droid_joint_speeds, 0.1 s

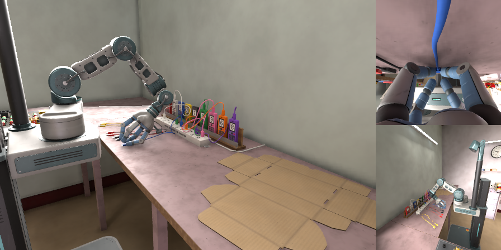R joints -74 81 54 95 24 80 107, 307 82 24, -77 3 -64, -48 -69 54, 20, tips 0 -19 156, 19 0 156, 0 20 156, -20 0 156. Torso joints 579. Base. Camera -42 -921 416, 54 79 -30, 83 -56 1

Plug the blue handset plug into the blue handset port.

[0.00, 0.00, 0.00, 0.00, 0.00, 0.00, 0.00, 0.90, 0.000, 0.000, 0.000, 0.000, 0.000, 0.000, 0.000, 0.000, 0.000, 0.000, 0.000, 0.000, 0.000, 0.000, 0.000, 0.00]
